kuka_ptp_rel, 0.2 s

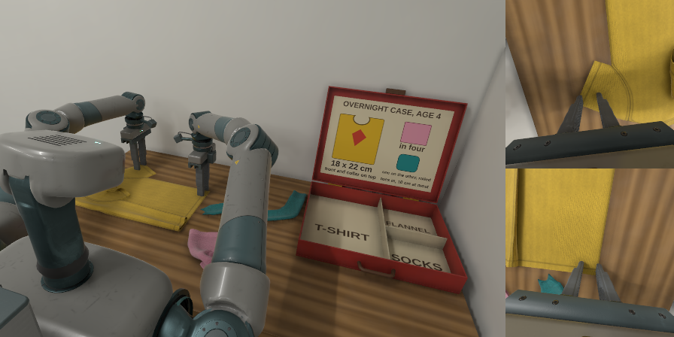R joints 114 -7 -123 54 -49 78 -40, 702 80 15, 0 0 -100, 100 1 0, 30. L joints 109 31 -119 47 115 -87 -78, 779 393 16, 0 0 -100, -100 0 0, 33. Torso joints 457. Base. Camera -202 -340 651, 85 22 -48, 29 -96 6

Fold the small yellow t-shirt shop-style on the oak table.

R: PTP_REL {A1 -0.28, A2 -0.13, A3 -0.04, A4 -0.33, A5 -0.09, A6 0.00, A7 -0.12}
L: PTP_REL {A1 -0.18, A2 0.09, A3 0.08, A4 0.08, A5 -0.11, A6 0.12, A7 0.02}
